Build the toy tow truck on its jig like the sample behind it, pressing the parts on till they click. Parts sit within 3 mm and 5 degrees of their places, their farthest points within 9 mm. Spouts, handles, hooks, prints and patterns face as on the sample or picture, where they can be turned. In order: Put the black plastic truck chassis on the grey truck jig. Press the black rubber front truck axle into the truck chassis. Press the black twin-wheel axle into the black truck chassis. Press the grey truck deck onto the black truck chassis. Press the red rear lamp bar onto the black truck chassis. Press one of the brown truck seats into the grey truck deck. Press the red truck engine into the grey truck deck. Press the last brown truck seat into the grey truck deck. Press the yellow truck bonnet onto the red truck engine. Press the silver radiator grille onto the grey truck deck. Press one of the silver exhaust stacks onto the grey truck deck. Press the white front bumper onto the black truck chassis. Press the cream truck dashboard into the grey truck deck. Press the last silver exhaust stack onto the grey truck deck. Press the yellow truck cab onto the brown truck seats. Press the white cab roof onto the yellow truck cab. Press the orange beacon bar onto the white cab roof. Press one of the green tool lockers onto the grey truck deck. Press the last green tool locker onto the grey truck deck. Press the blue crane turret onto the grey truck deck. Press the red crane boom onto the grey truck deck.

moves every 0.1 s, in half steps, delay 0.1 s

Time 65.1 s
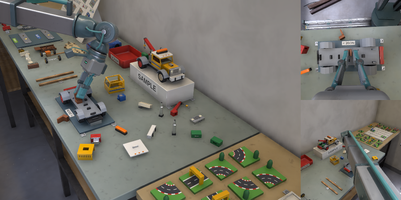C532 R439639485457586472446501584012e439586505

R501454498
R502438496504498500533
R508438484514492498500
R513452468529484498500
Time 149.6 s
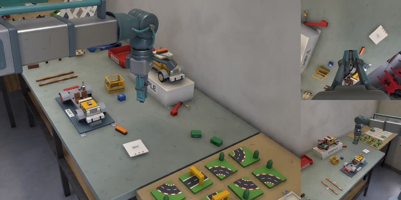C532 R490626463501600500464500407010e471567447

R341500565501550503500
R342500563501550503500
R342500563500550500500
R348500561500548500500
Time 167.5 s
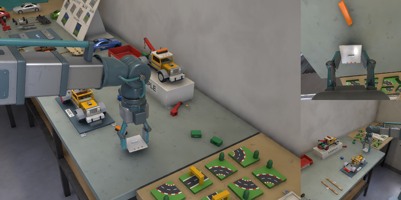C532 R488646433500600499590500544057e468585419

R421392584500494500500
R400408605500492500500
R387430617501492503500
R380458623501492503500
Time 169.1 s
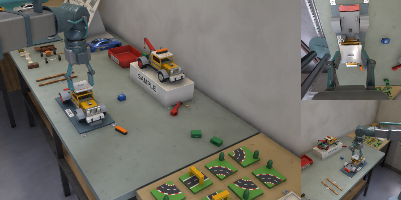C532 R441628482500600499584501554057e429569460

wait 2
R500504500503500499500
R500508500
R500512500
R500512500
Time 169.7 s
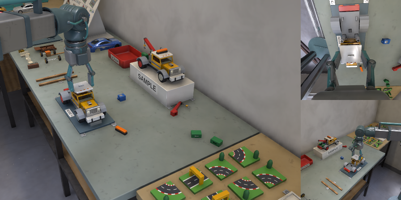C532 R441629482500600500584500554057e429570460

R500512500
R500510500
R500508500
hold
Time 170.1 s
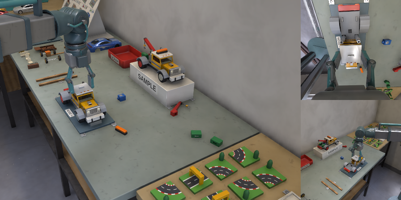C532 R441631482500600500584500554057e429571460

hold
R502508501
R502514501
R502522501
R502526501
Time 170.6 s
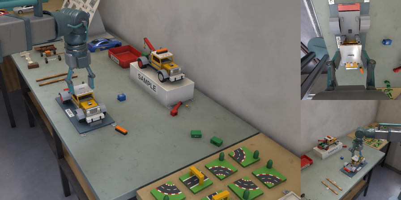C532 R441631482500600500584500554057e429572460

R502528501
hold
hold
R500514500
R500504500500500500510
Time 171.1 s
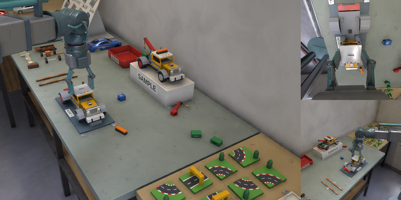C532 R441632482500600500584500554057e429572460

R500500500500500500506
hold
hold
hold
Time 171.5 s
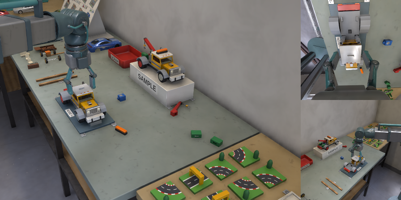C532 R441632482500600500584500554067e429572460

R500500500
hold
hold
R500498500
R500488500
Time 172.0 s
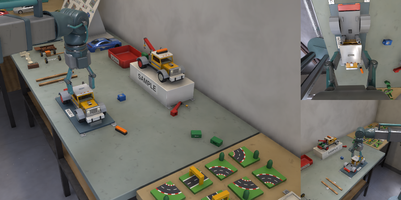C532 R441632482500600500584500554063e429572460

R503474499
R514460489500498500500
R529456476500492500463
R557478454500484500500
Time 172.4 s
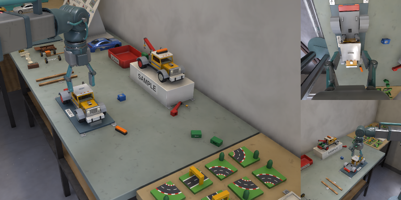C532 R442628481500600500584500554063e430569460

R583510431500478500500
R608550412499472502500
R622580401500468500500
R622598401500468500500
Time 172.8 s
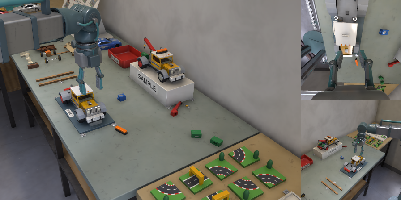C532 R454628471500600500578500563040e440568451

R610598408500470500500
R584580429500476500500
R558558452498484499500
R532532475499492497500
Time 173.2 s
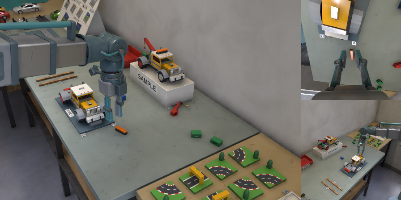C532 R473643456499600501565500576026e456582439

R514514489
hold
hold
hold
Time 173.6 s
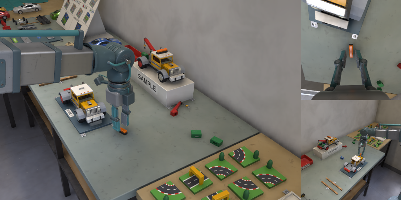C532 R477647453500600500563500578026e459585436

R499508502
R499516502498498499500
R499522502
R499522502498500499474
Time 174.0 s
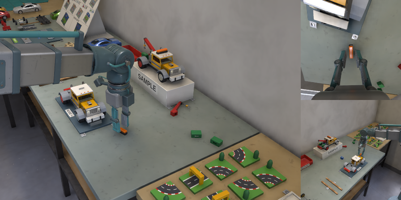C532 R477649453500600500562500578026e459586436

R500518500
hold
hold
R500502500
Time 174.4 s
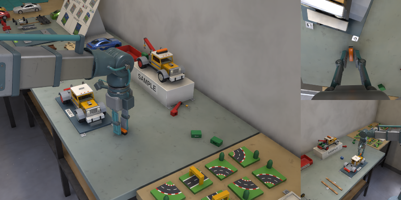C532 R477652453500600499563500578015e459589437

hold
hold
hold
hold
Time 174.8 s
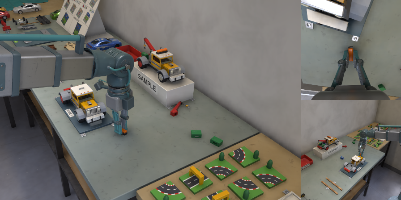C532 R476652453500600499563500578011e459589437

R500490500
R497476501500498500500
R489448508500488500500
R478426518500476500500
R457406535500456500500
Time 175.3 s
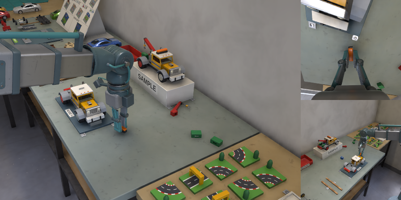C532 R476648453500600499561500579011e458586437

R439400551501438503500
R418406565501418503500
R407418576501406503500
R400444581501398503500
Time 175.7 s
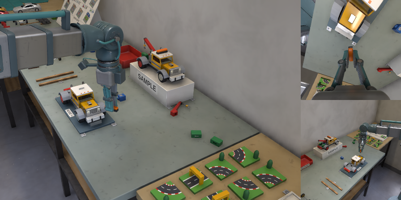C532 R467632461500600499534501594011e451572443

R399466583501396503500
R406486577501404503500
R417496567502416501500
R436500552502436501500
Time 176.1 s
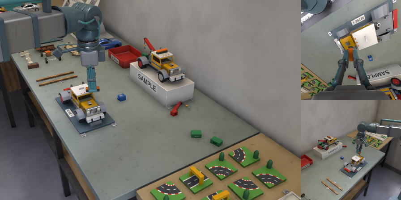C532 R451625474500600499476501597011e437566454

R454502536502454501500
R475504521501474503500
R489506508
R496506503
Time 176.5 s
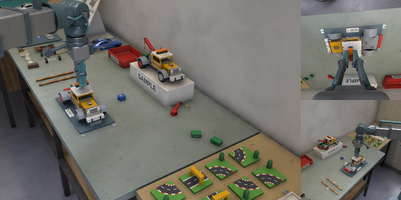C532 R442625481500600500447500585011e430566460

hold
hold
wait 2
R500504500499500497500
R502508501
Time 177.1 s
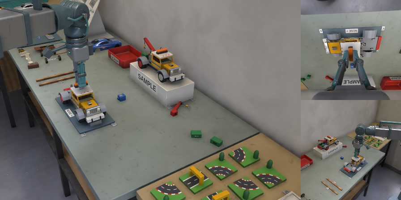C532 R441626482499600500446499584011e430567460

R500510500
R500512500
R500512500
R500512500
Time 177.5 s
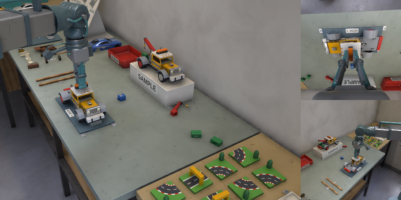C532 R441627482500600499446500584011e429568460

hold
hold
hold
R500508500
R500516500
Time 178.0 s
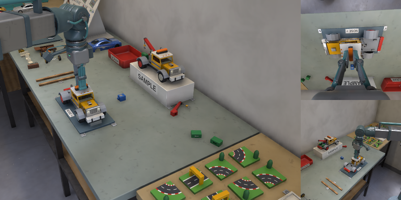C532 R441628482500600500446500584011e429569460

R500522500
R500526500
hold
hold
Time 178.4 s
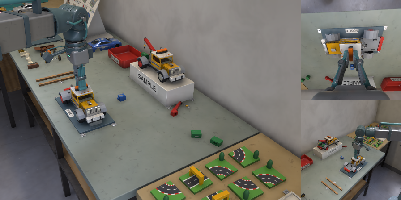C532 R441629482500600500446500584011e429569460

hold
R500514500
R501504498500500500510
R501500498500500500506
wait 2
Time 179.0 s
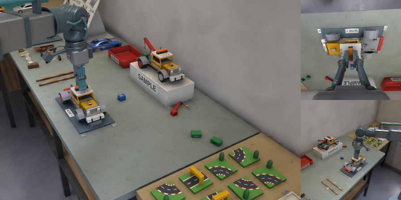C532 R441629482501600500446500584011e429569460

R500498500
R499486502
R502474501500502500500
R505460498502510501500
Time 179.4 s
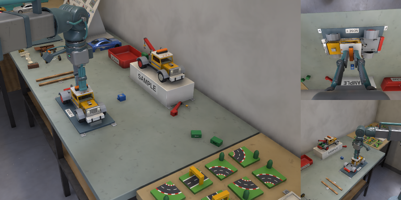C532 R441628482501600500446500584017e429569460

R514456493502524501528
R529464489505546503500
R543480485507568503500
R556494480510588502500
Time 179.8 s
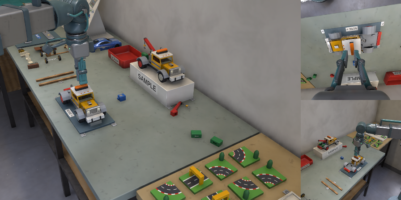C532 R443622481500600501456499590017e431563459

R564500477509602504500
R569500475510610507500
R570500473512612508500
R570500473513612510500
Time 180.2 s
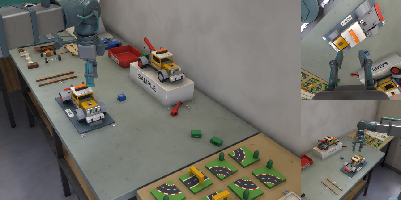C532 R453621477500600507510493599045e439563453

R570500473512612512500
R572500474511612514500
R572502474510612516500
R570502473511612519500
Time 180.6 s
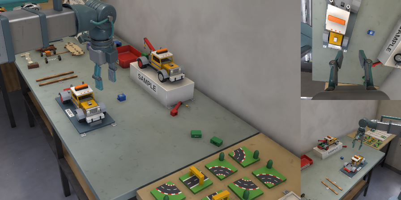C532 R465621473500599514568490572045e449563446

R570502473512612521500
R570500473511612523500
R570500473510612525500
R569500475511610527500
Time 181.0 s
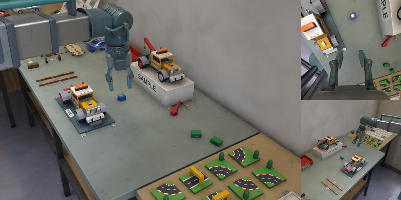C532 R477621468500598521599497515045e459564439

R570502473511610527500
R572502474511610529500
R570502473511610532500
R569500475511608534500
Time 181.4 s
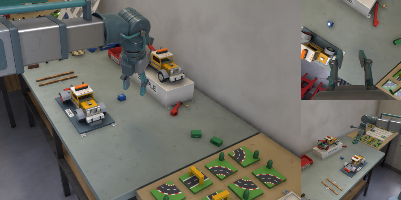C532 R490621464500596529583516447045e472565431

R570500473512608536500
R572500474511606538500
R572502474513606539500
R572502474512606541500
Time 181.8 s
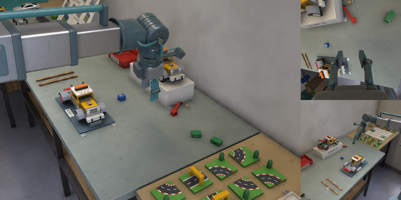C532 R501621460499594535540532414045e480566426

R570500473511606543500
R569500475512604545500
R570502473511604547500
R569514475510602549500
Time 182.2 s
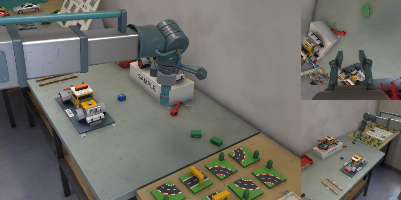C532 R513621455500591541475540412045e491567420

R570532473511602552500
R572560474511600552500
R569584475511598552500
R565596475509592551500
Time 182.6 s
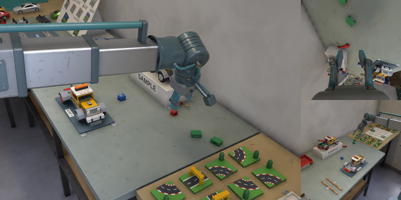C532 R524626451500588547421529446045e502573414

R557598478509580546500
R543578483507562537500
R529556489506542525500
R514530493
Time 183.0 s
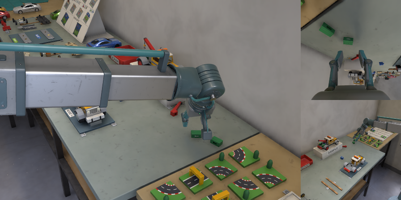C532 R534641447500585552401505491045e512588409

R506514496500510504500
hold
hold
R499500502500500500500
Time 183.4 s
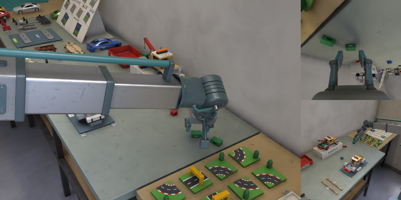C532 R536645446500585553400500501045e514592407

hold
R499502502
R501506503
R500516504500498500500
R501526503
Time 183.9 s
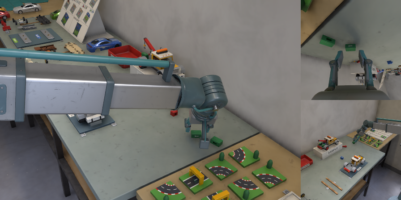C532 R536646447500585553400500501045e513592408

R501528503
R502524501
R500516500500500500460
R500510500500500500460
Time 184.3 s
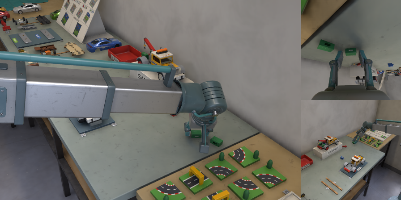C532 R537650447500585553400500500045e514596408

R500506500500500500460
hold
R500502500500500500461
hold
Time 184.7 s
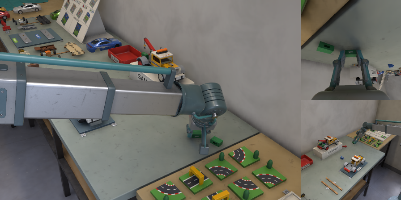C532 R536651447500585553400500500032e514597408

hold
hold
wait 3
R500488500
R495472502499498497500
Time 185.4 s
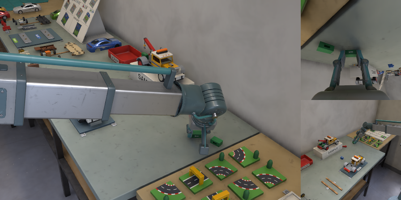C532 R536651447500585553400500500031e514597408

R480440510499492488500
R457414522499482478500
R424394539497468459500
R393390554495454445500
